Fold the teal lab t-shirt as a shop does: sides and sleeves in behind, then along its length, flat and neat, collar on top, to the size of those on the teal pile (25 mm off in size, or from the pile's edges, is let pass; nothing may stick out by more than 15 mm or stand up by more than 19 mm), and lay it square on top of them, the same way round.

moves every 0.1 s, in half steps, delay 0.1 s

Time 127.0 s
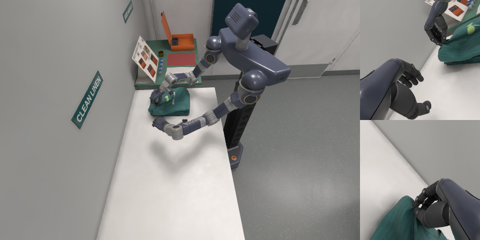C551 R446723470489599496406489467000t516546621i524556625m504554625r487550622l472552610e518712537 L459719414471591531561542433044t515482624i521424625m504424625r487423622l472421609e543710422

R515508466500486497500 L522488433502504499500
R515512466502488499500 L520486434
R515512466502488499500 L520488437500504500500
R515512466500488497500 L521488441
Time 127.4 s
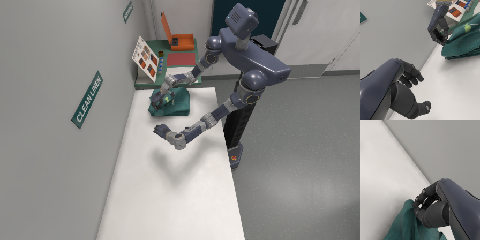C551 R449724463492600496410491458000t516547621i524556625m504554625r487550622l472552610e515711535 L463716399472591532560542432044t515482624i521424625m504424625r487423622l472421609e539707414

R515512466500488497500 L519488445500502500500
R515512466502486499500 L515490454500502500500
R515512466502486499500 L512492463
R515512466500488497500 L507494480500502500500
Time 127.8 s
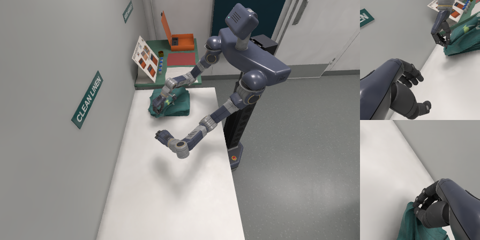C551 R452728454494600497415493447000t516547621i524556625m504554625r487550622l472552610e513710532 L467714386473590533558543431044t515482624i521424625m504424625r487423622l472421609e536703405

R516512468500488497500
R512520476500490497500e491496494
R509530483502492499500
R509534486502494499500
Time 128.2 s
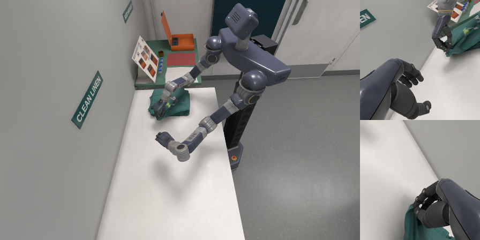C551 R455731449496600497419495441000t516547621i524556625m503554625r487550622l472552610e511710530 L468714384473590533557543430044t515482624i521424625m504424625r487423622l472421609e536703404

R511534484500494497500
R509534486500492497500
R508534484502492499500
R509534486503494498500
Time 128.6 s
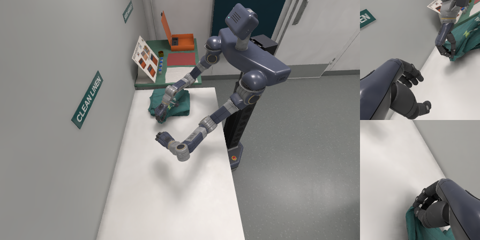C551 R456739445498600498422498437000t516547621i524556625m503554625r487550622l472552610e513711529 L468714384473590533557543430044t515482624i521424625m504424625r487423622l472421609e536703404

R508532487503494498500
R506518491
hold
hold
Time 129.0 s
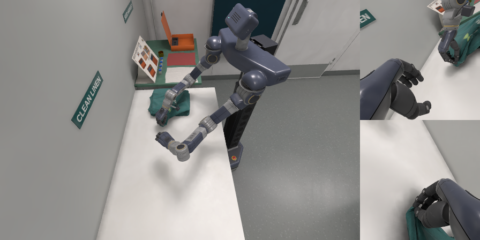C551 R458745442500600501425500434000t516547621i524556625m503554625r487550622l472552610e513711528 L468714384473590533558543430044t515482624i521424625m504424625r487423622l472421609e536703404

hold
hold
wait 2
R504502492500492500500
R506506485500484500500
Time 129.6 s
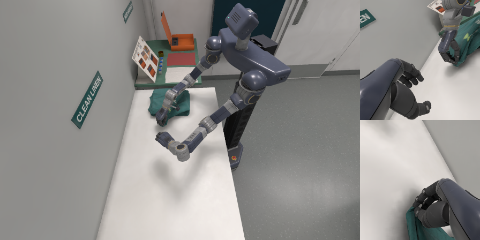C551 R458745442500600500426500433000t516547621i524556625m503554625r487550622l472552610e513712528 L468714384473590533558543430044t515482624i521424625m504424625r487423622l472421609e536703404

R507508482500480500500
R507508482500480500500
R507508482498480501500e482486499
R507508482498480501500i496484494e482486499
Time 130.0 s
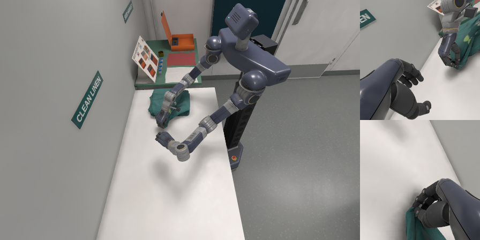C551 R459747438500600501436500423000t516547621i524556625m503554625r487550622l472552610e511710527 L468714384473590533558543430044t515482624i521424625m504424625r487423622l472421609e536703404

R503504490500486500500t502513494i497488496m501495498r500502500l500502500
R503500498500492500500t500499500i498497499m501501500r500507500l501505500
R503498500500494500500t499487503i499505500m501507501r501506499l500510500
R503498500499492498500i498503500m500505500r500508500l500505499
